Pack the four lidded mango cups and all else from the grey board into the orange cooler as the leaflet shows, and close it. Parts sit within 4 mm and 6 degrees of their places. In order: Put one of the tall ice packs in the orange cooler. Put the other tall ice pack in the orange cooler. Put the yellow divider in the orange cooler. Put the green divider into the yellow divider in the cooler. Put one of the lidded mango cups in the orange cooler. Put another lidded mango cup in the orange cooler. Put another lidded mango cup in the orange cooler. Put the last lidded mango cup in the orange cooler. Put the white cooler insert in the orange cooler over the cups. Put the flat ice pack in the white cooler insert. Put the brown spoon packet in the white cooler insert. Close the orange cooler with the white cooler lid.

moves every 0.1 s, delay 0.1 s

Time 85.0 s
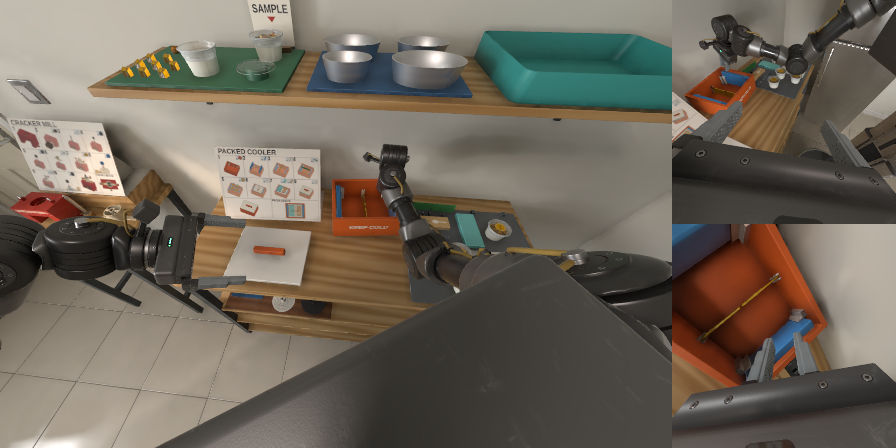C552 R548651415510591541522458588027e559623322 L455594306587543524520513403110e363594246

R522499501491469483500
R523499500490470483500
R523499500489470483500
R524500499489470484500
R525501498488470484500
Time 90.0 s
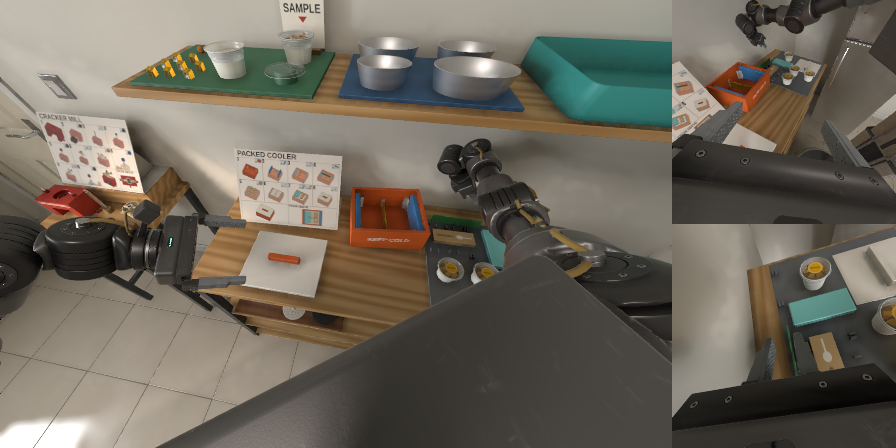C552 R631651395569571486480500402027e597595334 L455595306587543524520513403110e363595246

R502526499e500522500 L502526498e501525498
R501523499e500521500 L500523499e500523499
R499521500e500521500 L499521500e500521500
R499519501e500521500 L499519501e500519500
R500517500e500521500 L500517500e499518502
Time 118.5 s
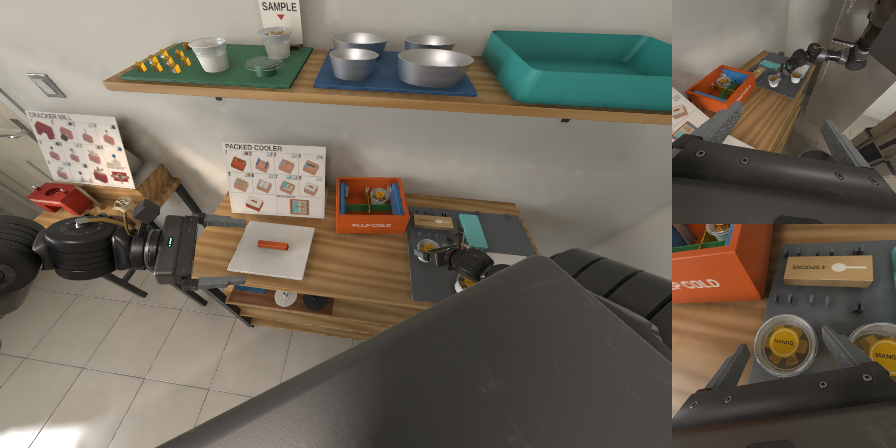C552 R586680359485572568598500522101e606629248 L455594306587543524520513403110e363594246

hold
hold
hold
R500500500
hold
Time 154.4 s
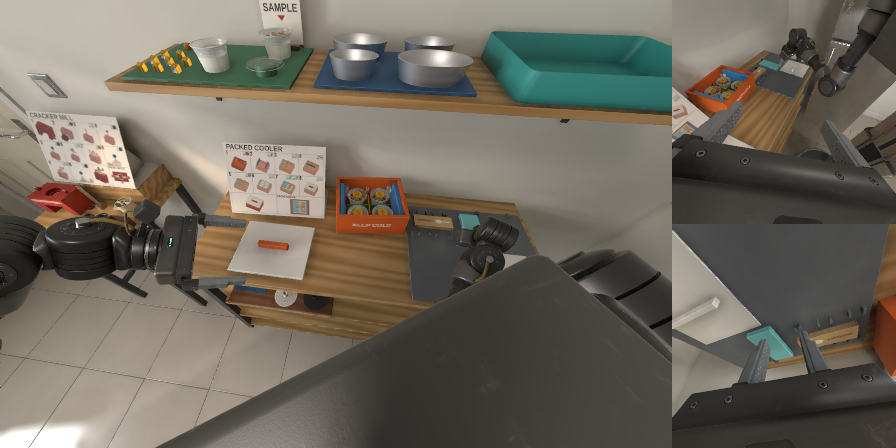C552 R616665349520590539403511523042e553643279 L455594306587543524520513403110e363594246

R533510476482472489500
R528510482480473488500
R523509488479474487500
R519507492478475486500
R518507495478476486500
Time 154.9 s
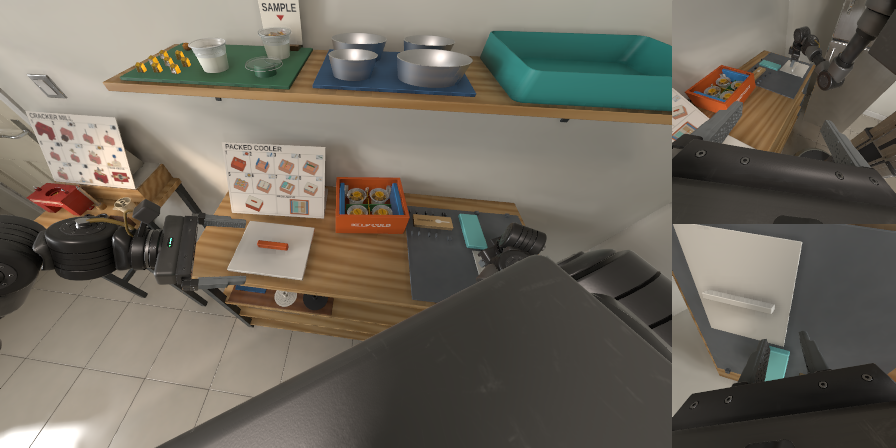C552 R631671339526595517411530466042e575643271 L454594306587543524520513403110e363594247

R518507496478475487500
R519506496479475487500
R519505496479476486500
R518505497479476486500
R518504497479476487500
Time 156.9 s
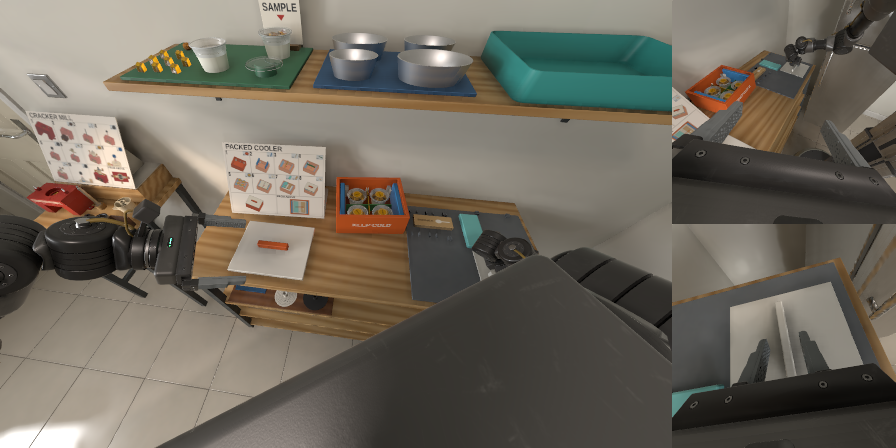C552 R656685336571570491487500401042e622617270 L454594306587543524520513403110e363594246

R504506499500500500500
R502504499
R501502500
hold
hold
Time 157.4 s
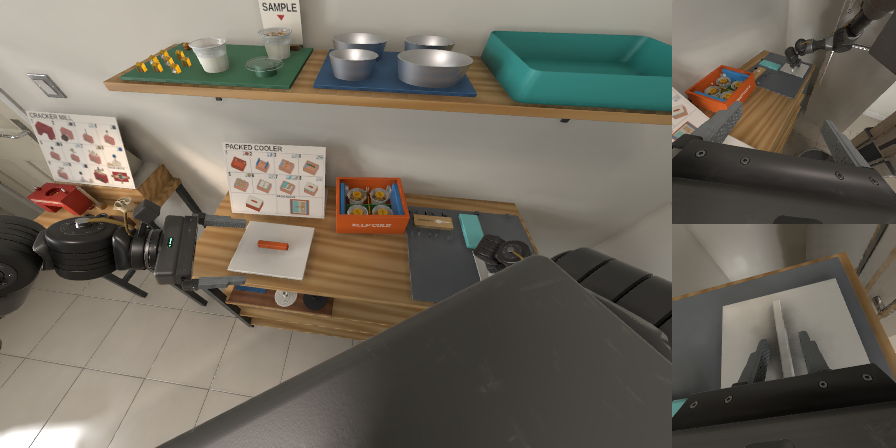C552 R658688335570571491488500401042e623617272 L455594306587543524520513403110e363594246

hold
R499500500500500500460
R500500500500500500460
R500500500500500500460
R500499500500500500462
hold
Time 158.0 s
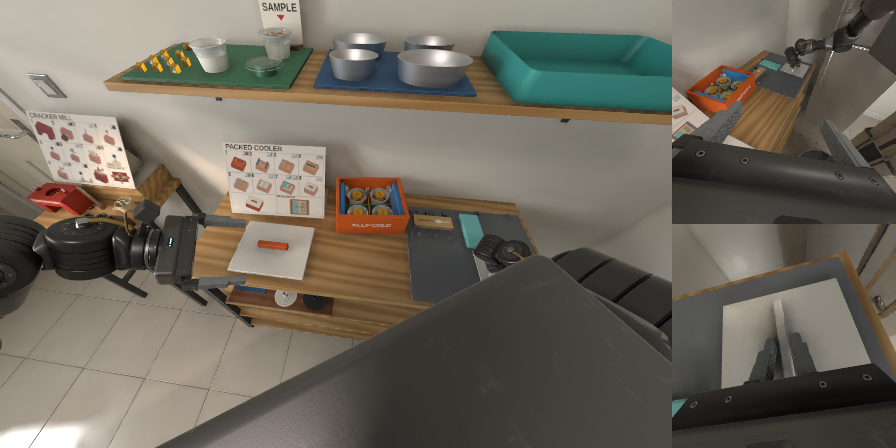C552 R658688335570571491488500401011e623617272 L455594306587543524520513403110e363594246

hold
R500498500
R500491500
R499483500
R495477503500498500500
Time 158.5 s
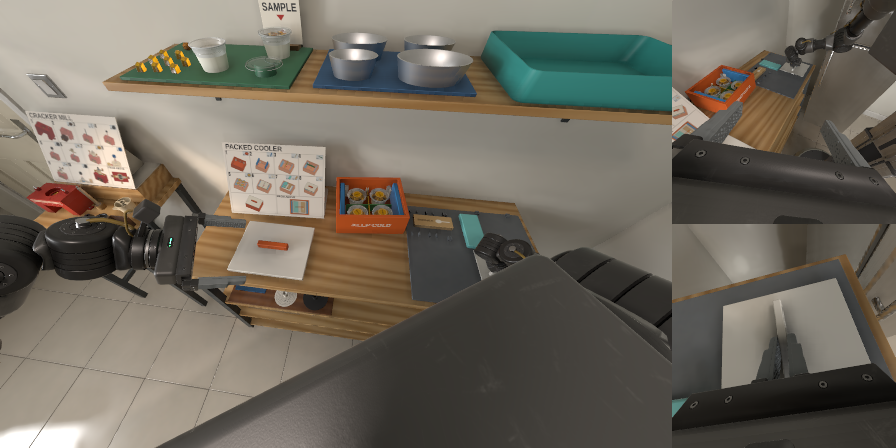C552 R657684335570571491488500401011e622617270 L455594306587543524520513403110e363594246

R488474508500495500500
R478476516500491500500
R468480522500487499500
R462480528500485499500
R459480530500484500500
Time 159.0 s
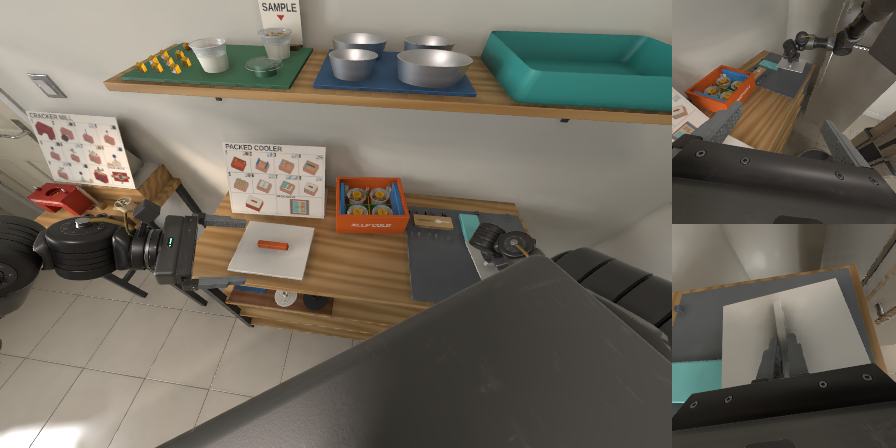C552 R644672345571570505507500400011e620620270 L455594306587543524520513403110e363594246

R457481531500483500500
R456482531500482500500
R456483531500482500500
R455484531500482500500
R454485532500482500500
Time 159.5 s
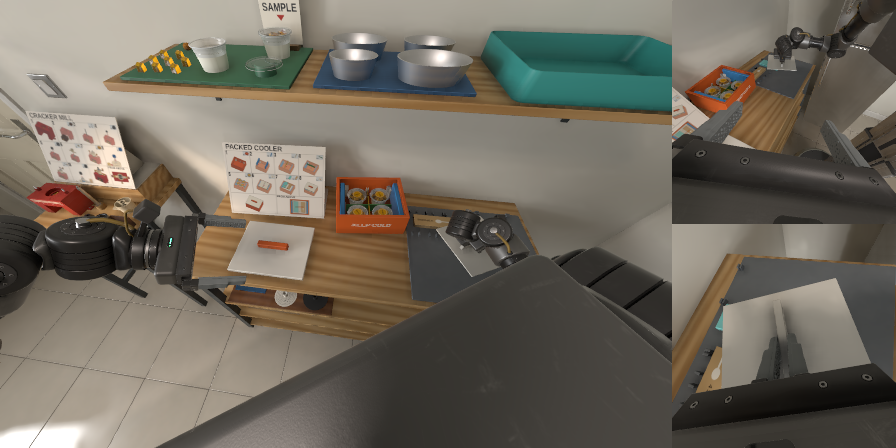C552 R621663361566570527538499408011e614623279 L455594306587543524520513403110e363594246

R454486532500482501500
R453487532500481501500
R453488531500481501500
R453489531500481500500
R452491532501481500500
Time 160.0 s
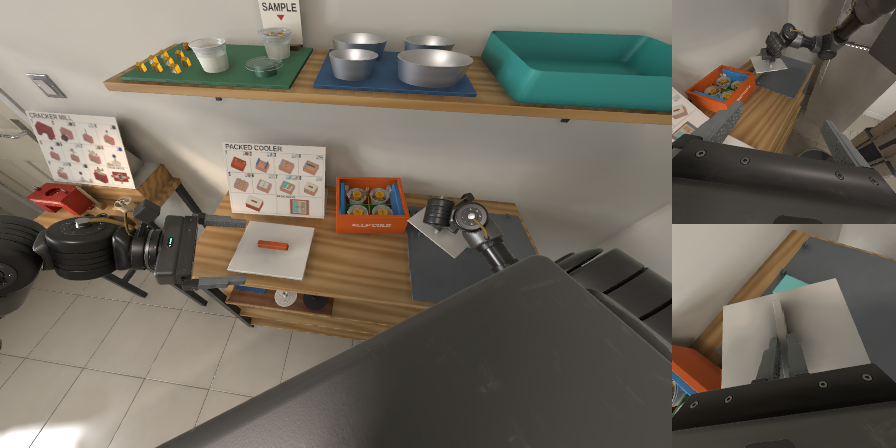C552 R596656378553571547567499426011e607624292 L455594306587543524520513403110e363594246

R452493532501481500500
R452494532500481501500
R451495531500481501500
R451496531500481501500
R452497531500481501500
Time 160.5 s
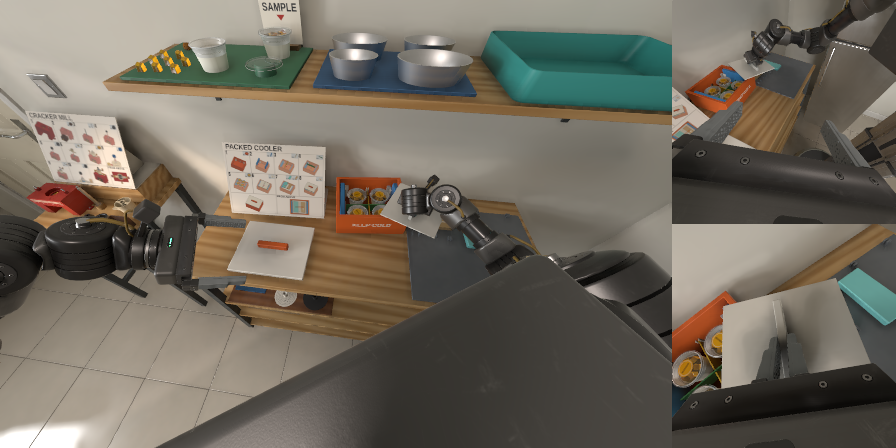C552 R570653395533571563588500453011e604616310 L455594306587543524520513403110e363594246

R452498531500481501500
R452500530500481500500
R453501529500482500500
R458501526500484501500
R462502522500485501500
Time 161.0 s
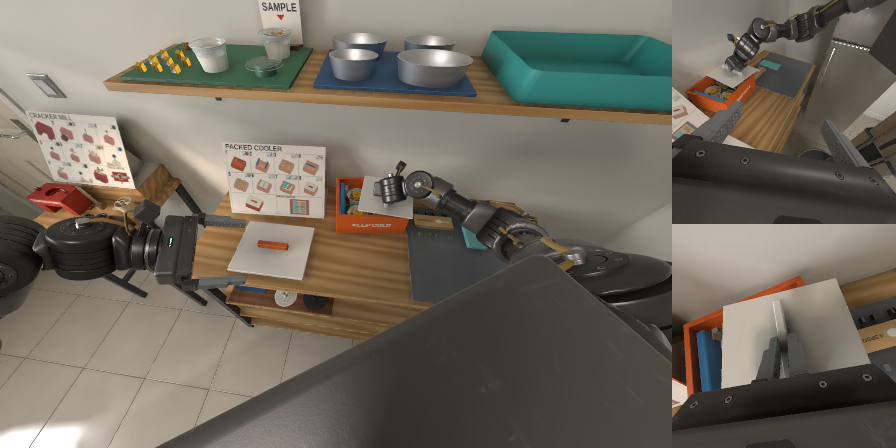C552 R545654411512571570599499484011e598605327 L455594306587543524520513403110e363594246

R470506518500488501500
R478509514501491501500
R487511507501495500500
R495510503500498500500
R499507500
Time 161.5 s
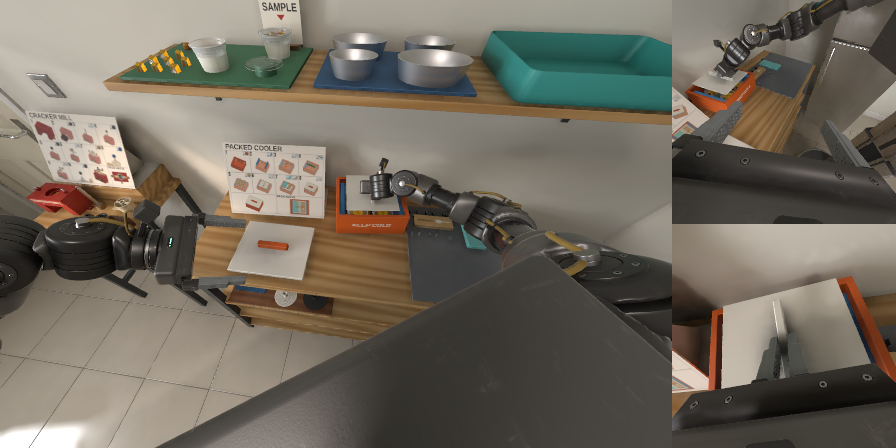C552 R535658417501571571600500499011e592603331 L455594306587543524520513403110e363594246

R501504499
R500502499
hold
hold
hold
R500501499
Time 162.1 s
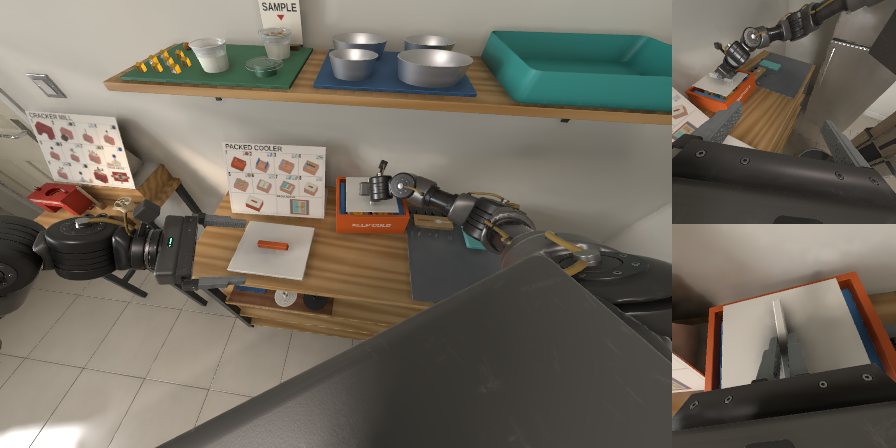C552 R535660417501571570600500499011e592604331 L455594306587543524520513403110e363594246

R500504499
R500507500
R500509500
R501512500
R500514499
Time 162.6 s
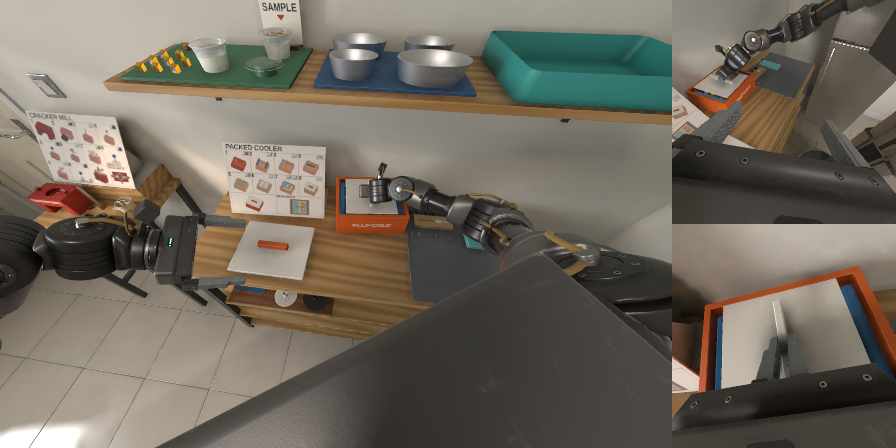C552 R535664417501571570600500498011e591604331 L455594306587543524520513403110e363594246

R500514499
R500514499
R500512499
R500509499500500500517
R500504500
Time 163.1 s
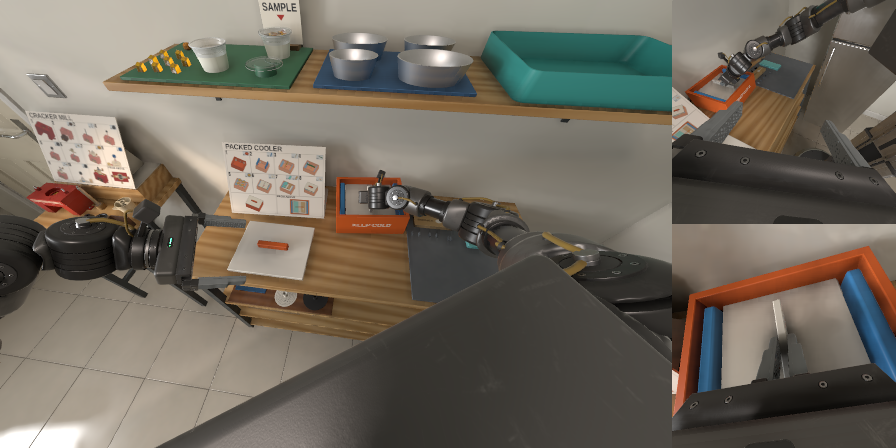C552 R535671417501571570600500498011e589606331 L455594306587543524520513403110e363594246

hold
hold
hold
hold
R501490494
R504479488
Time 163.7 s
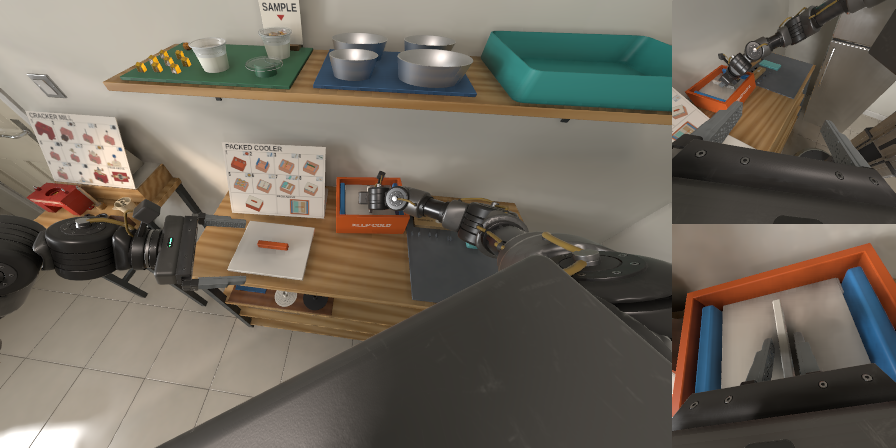C552 R535671417501571570600500498028e590606330 L455594306587543524520513403110e363594246

R518476484
R532478483500501500540
R545483483499502500540
R552487483499502500540
R555491483499501500540
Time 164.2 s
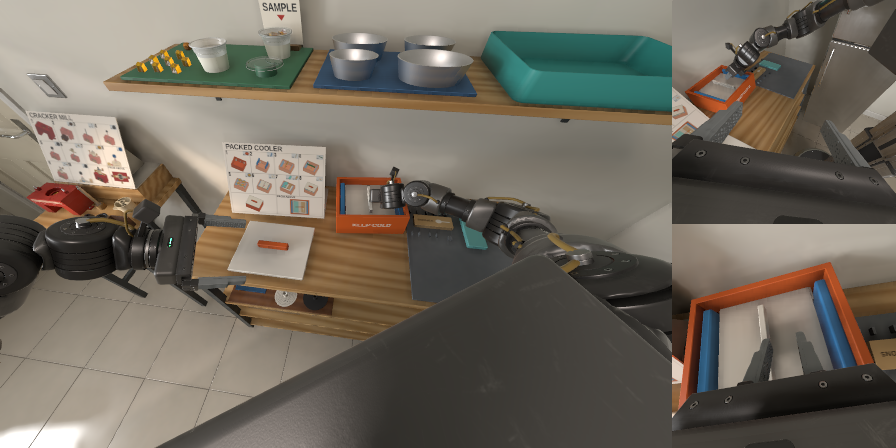C552 R549660409502571570600500497048e608599324 L455594306587543524520513403110e363594246

R555493483499501500540
R555495483499502500529
R555497483499502500500
R554500482499502500500
R554502483
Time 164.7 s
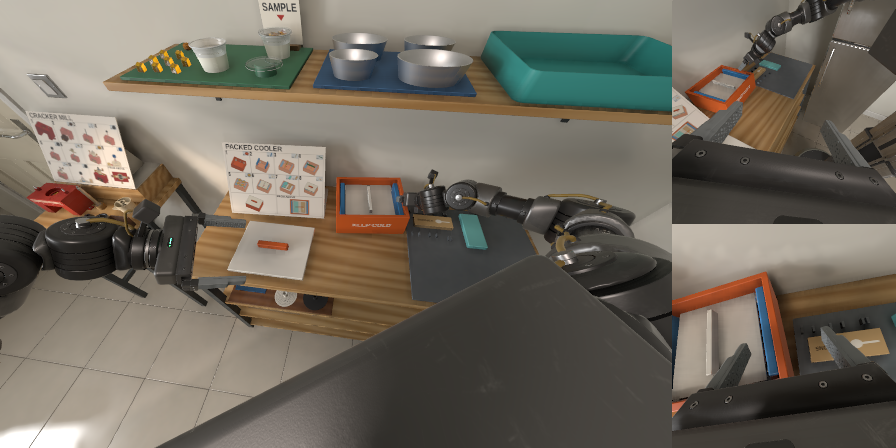C552 R578657399504572569600500494098e629583314 L455594306587543524520513403110e363594246

R555505483499501500500
R554506483499502500500
R554508482
R553510483499501500500
R553512483499501500500
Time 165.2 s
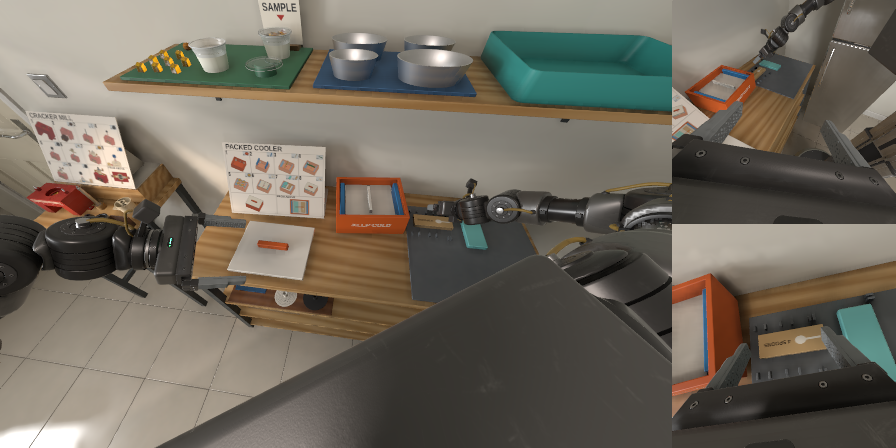C552 R607661390506573568600500491098e639567306 L455594306587543524520513403110e363594246

R553513483500502500500
R551515484500502500500
R548517485499502500500
R541518489
R531518493
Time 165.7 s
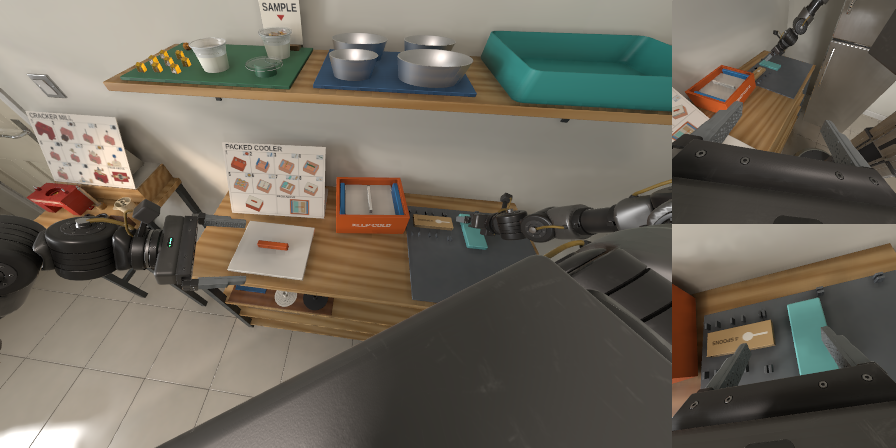C552 R634669382507574566599501488098e641564303 L455594306587543524520513403110e363594246

R518516499
R507512502
R502507503
R500503502
hold
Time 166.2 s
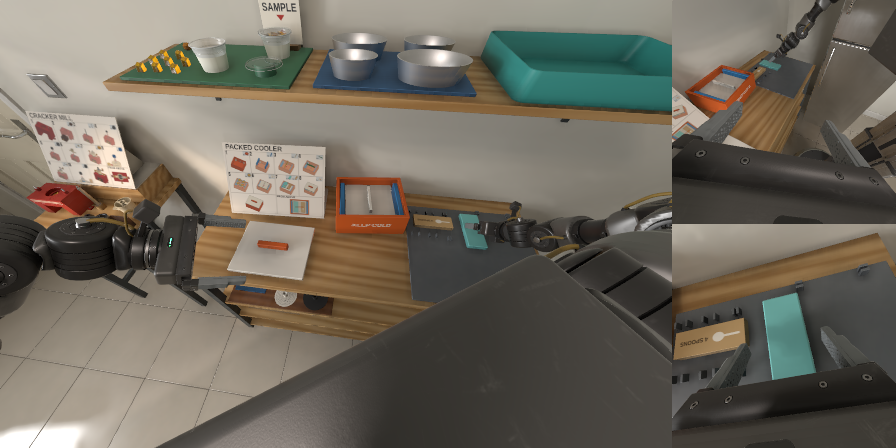C552 R641675382507574566599501488098e640570302 L455594306587543524520513403110e363594246

hold
R500500500
hold
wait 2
R501507505500501499500
R501515510
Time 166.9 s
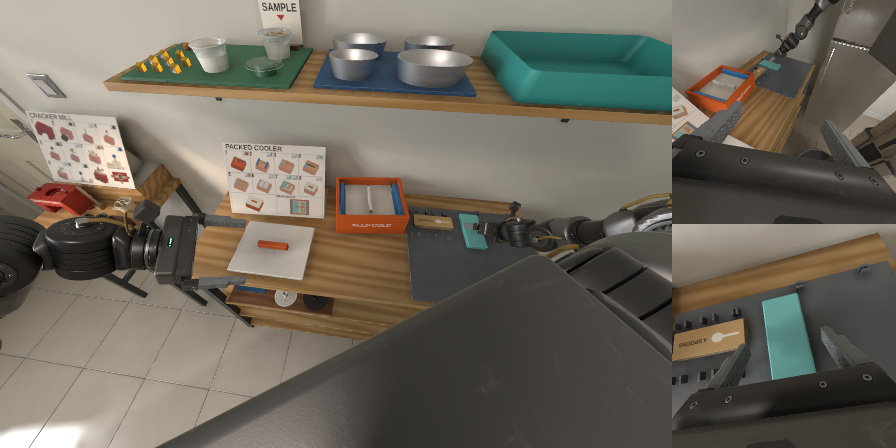C552 R641676383508574567599500488098e639571303 L455594306587543524520513403110e363594246

R501521512
R502521512
R501517510
R500512507
R500506503
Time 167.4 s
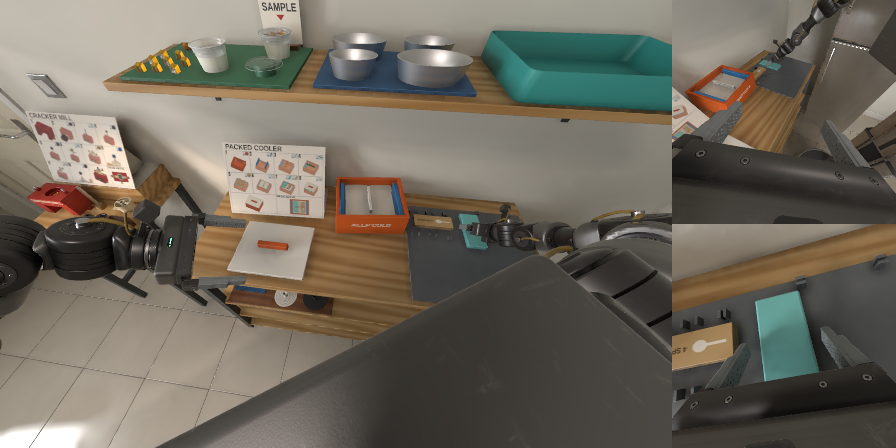C552 R642686388509574566599500487098e634584303 L455594306587543524520513403110e363594246

R500503501
hold
R500501500
hold
hold
R500499500500500500460
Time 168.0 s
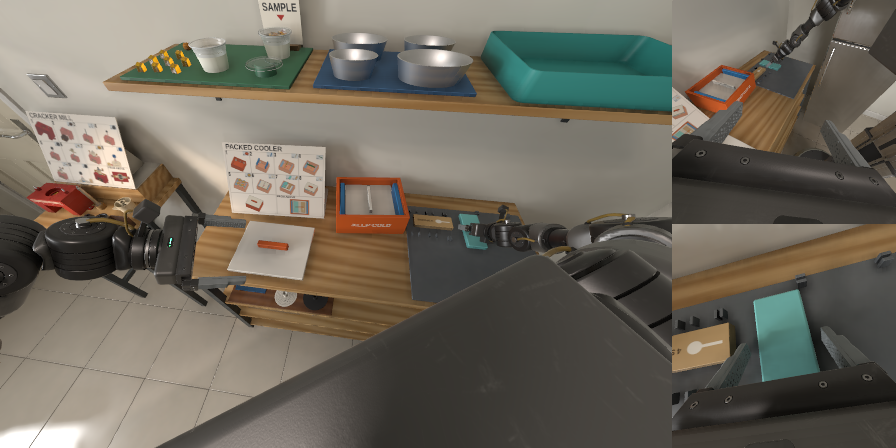C552 R642687389509574566599500487098e634586304 L455594306587543524520513403110e363594246

R500499500500500500460
R500500500500500500460
R500500500500500500460
R500500500500500500460
R500500500500500500490
R500499500500500500490
R500492500500500500490
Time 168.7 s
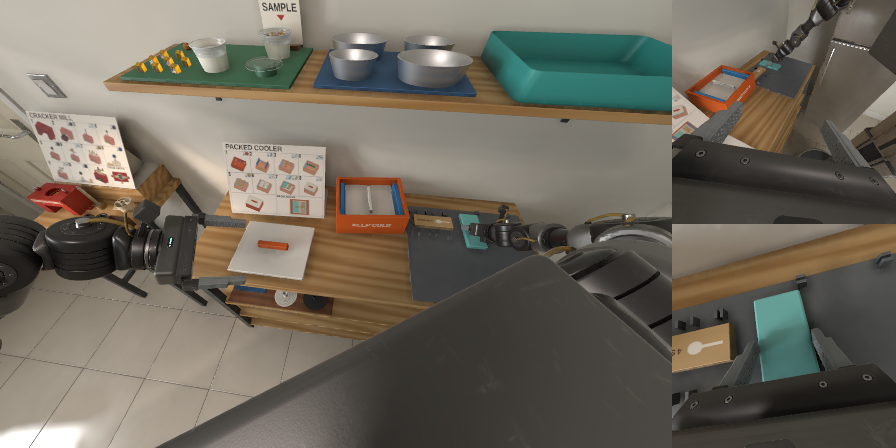C552 R642687389509574566599500487074e634585304 L455594306587543524520513403110e363594246

R500482500
R499472500
R495466500
R488462502
R480461505
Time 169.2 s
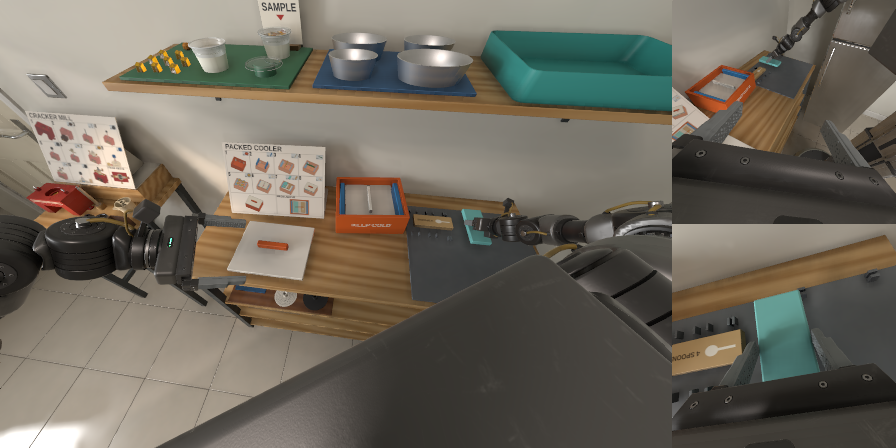C552 R641675389509574566599499487074e638571304 L455594306587543524520513403110e363594246

R469464508500499500500
R458470510500498500500
R451479512
R448485513500499500500
R446488513500498500500
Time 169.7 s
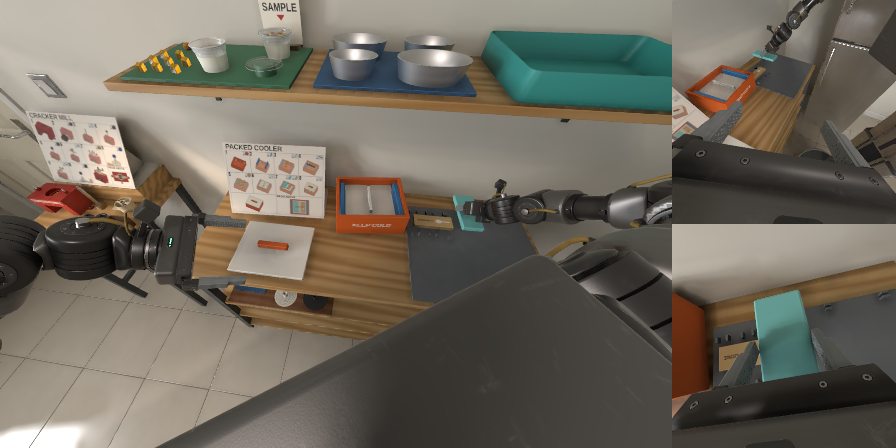C552 R621660394508574566599499489074e638566307 L455594306587543524520513403110e363594246

R446490513
R446492513500498501500
R445492513
R445493513
R446494513500498500500
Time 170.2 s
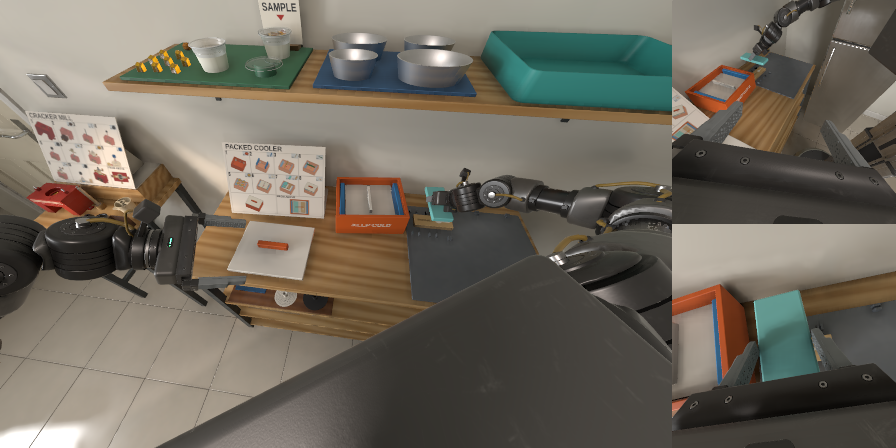C552 R592655401506575566600500491074e630580314 L455594306587543524520513403110e363594246

R446495512
R446495512501498500500
R445496512
R445498512500499500500
R446499513500499500500
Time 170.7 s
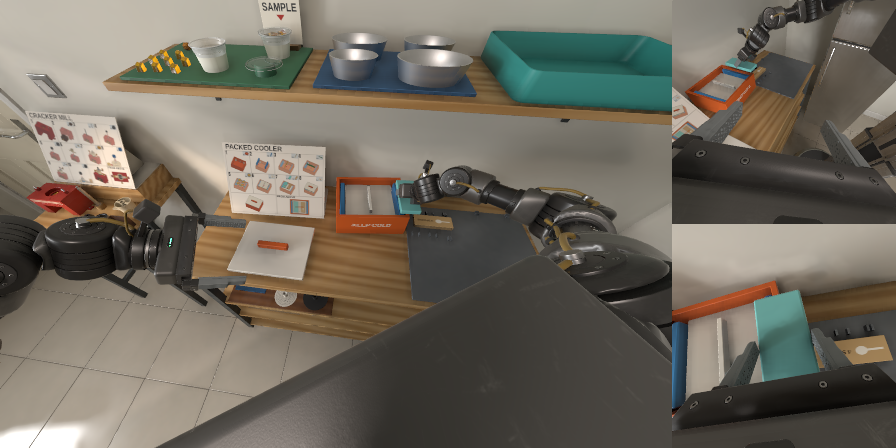C552 R563653407504574567600499494074e612594325 L455594306587543524520513403110e363594246

R446499513500498501500
R446499512
R448500511500498500500
R452500510
R458501509
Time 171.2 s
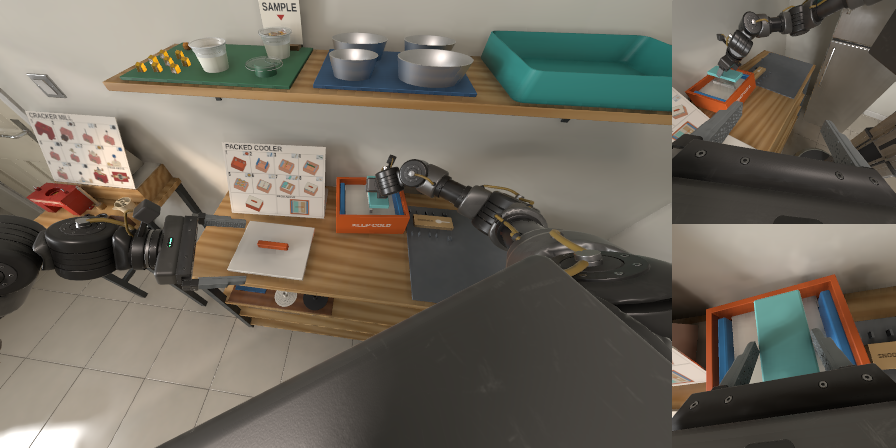C552 R535654414502575567600500498074e590601334 L455594306587543524520513403110e363594246

R466505507501499500500
R474508505
R485510503
R494509501
R499507499
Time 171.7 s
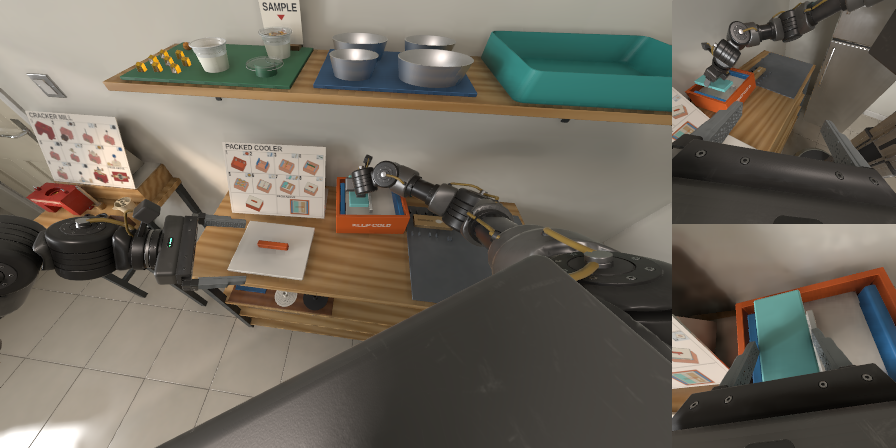C552 R521658418501574567600500498074e579602337 L455594306587543524520513403110e363594246

R501503499
R501501499
hold
hold
hold
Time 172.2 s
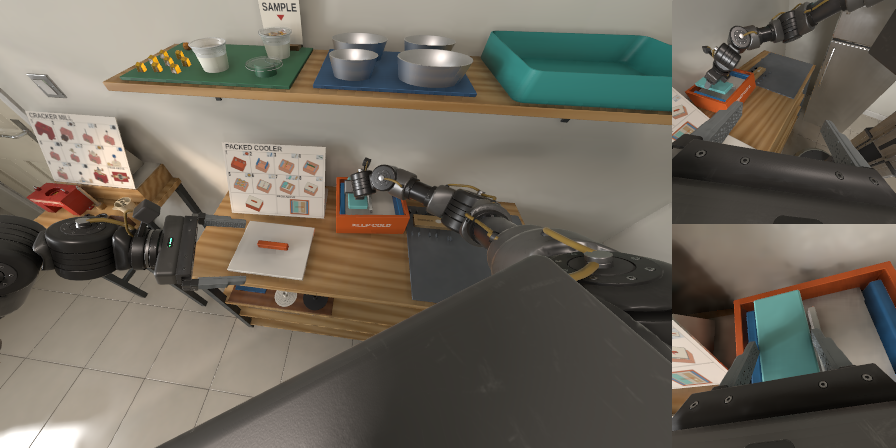C552 R521659417501574567600500499074e580603337 L455594306587543524520513403110e363594246

R500500499499500500500
R500502498498500500500
R499504498
R499506499499500500500
R500509499
R500512499
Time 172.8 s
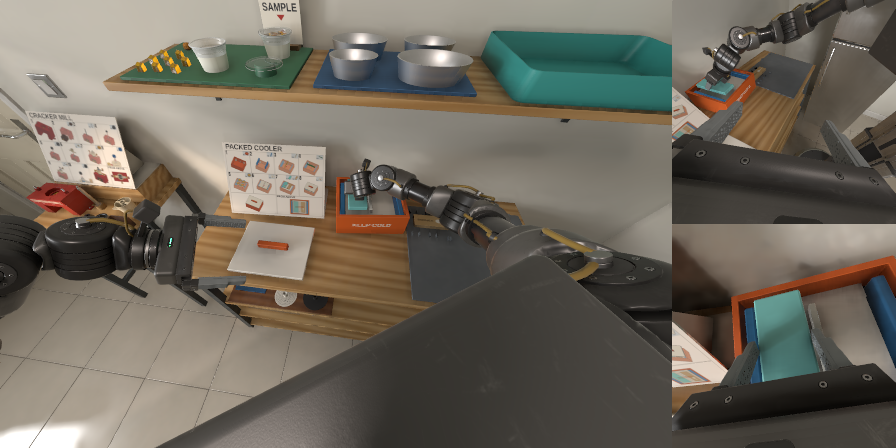C552 R521662417501576565600499499074e578603337 L455594306587543524520513403110e363594246

R500513499
R500512500
R500510500
R500508499500500500510
R500504499500500500503
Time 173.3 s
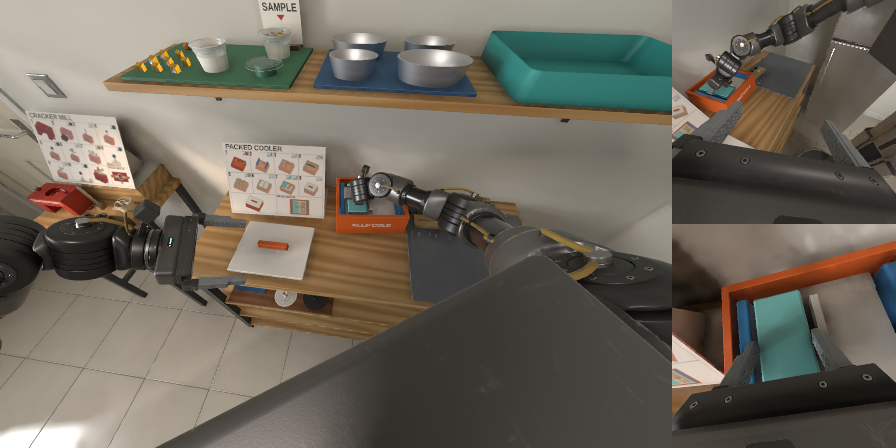C552 R521668417501576565600499498074e577604336 L455594306587543524520513403110e363594246

hold
R502500500
R504500500
hold
hold
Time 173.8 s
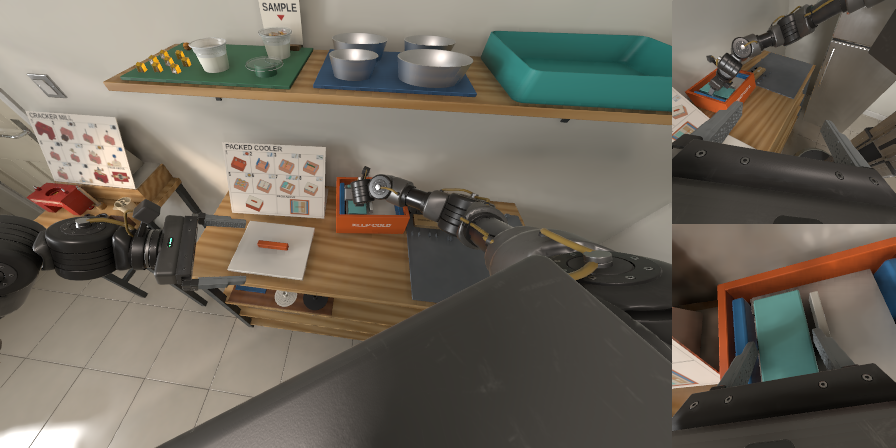C552 R522669417501576565600500499077e578604336 L455594306587543524520513403110e363594246

hold
R501490495
R504479489500499500500
R517476486500496500500
R531479486500494500507
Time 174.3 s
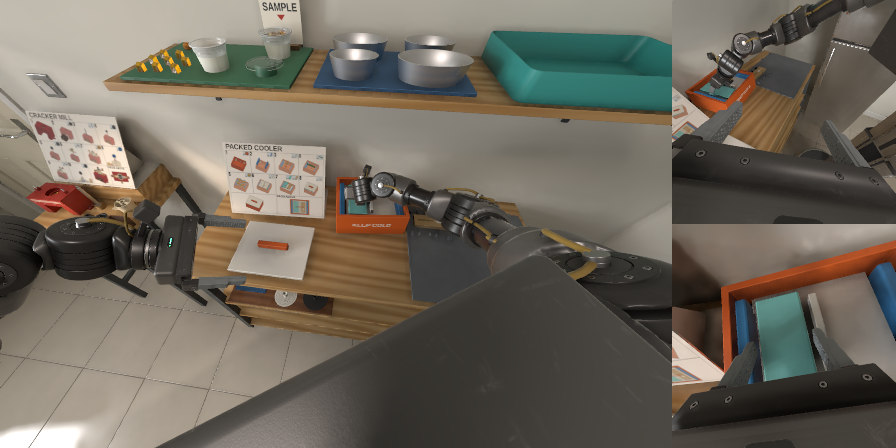C552 R523663414500576565600500500077e584603335 L455594306587543524520513403110e363594246

R543483486500491500500
R549487486500490501500
R553489486500489501500
R552489486500489500500
R552488486500488500500
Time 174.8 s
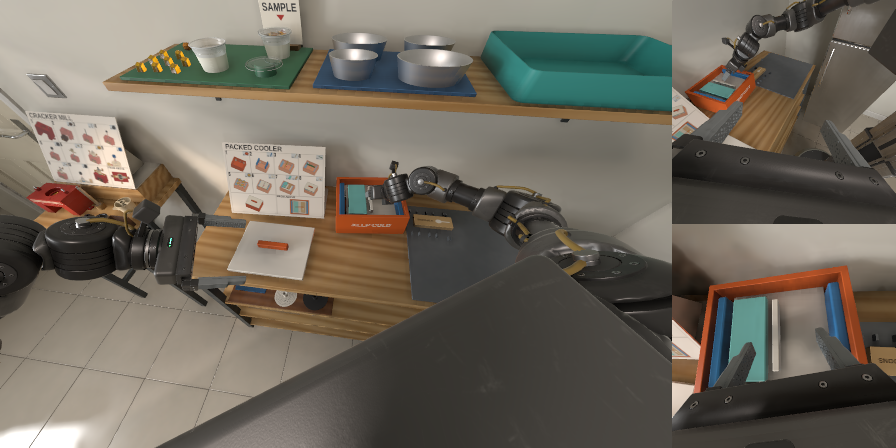C552 R547656407489575565599500517084e612592326 L454594306587543524520513403110e363594246

R551488486500488500500
R552489486500489500500
R552489486500489500500
R551489486500489500500
R551488486500489501500
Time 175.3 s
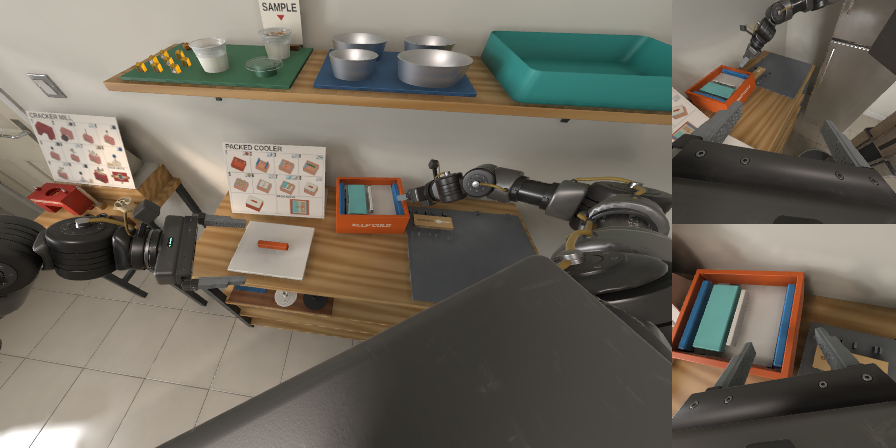C552 R574649399476575561593500537084e633571313 L455594306587543524520513403110e363594246

R551488486500489501500
R551488486501489500500
R551489486501489500500
R552489486500489500500
R549489486500490500500
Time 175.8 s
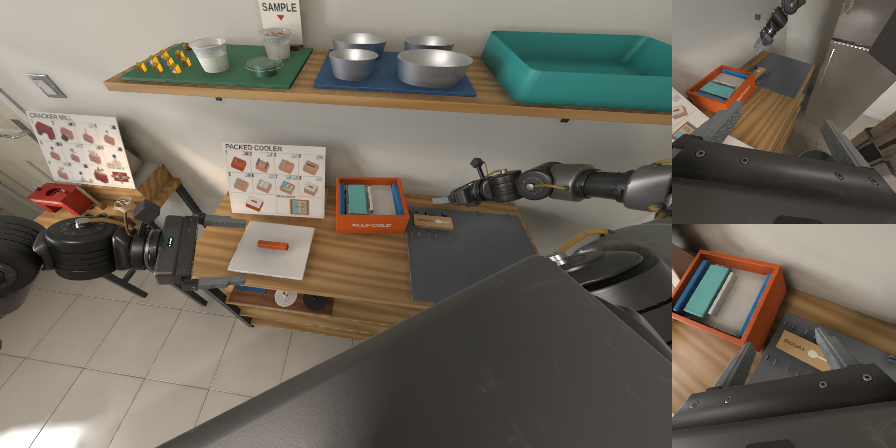C552 R602643392463575556584500555084e641550305 L455594306587543524520513403110e363594246

R546490487500491500500
R539492489500492500500
R531493491500493501500
R517496495
R505499498500499500500
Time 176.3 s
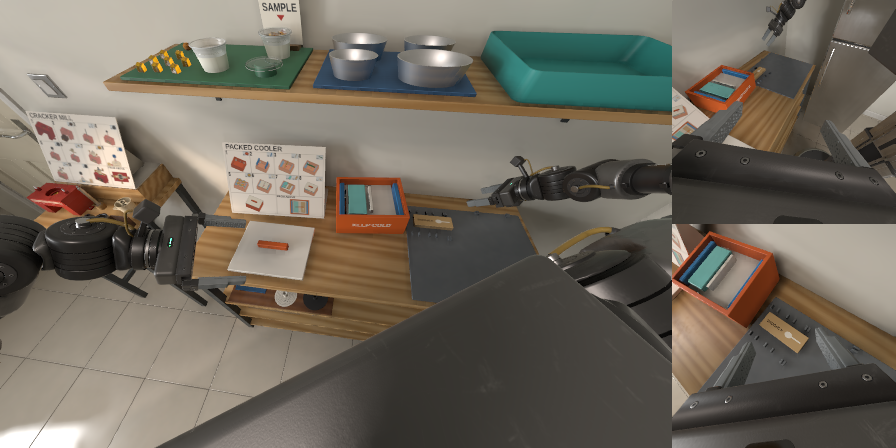C552 R622638386455574550574500567084e642544303 L455594306587543524520513403110e363594246

hold
hold
hold
hold
R500501501
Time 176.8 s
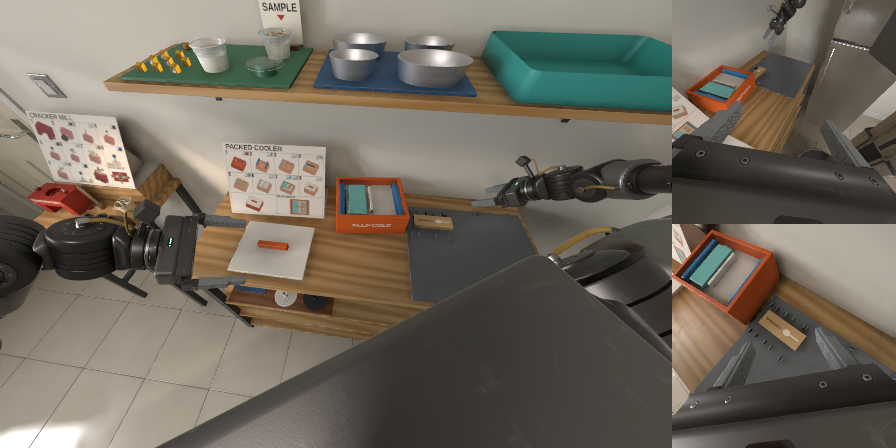C552 R623639386455574549574500567084e642544303 L455594306587543524520513403110e363594246

hold
R499500500
hold
hold
hold
R500503500e500503500 L500503500e500503500
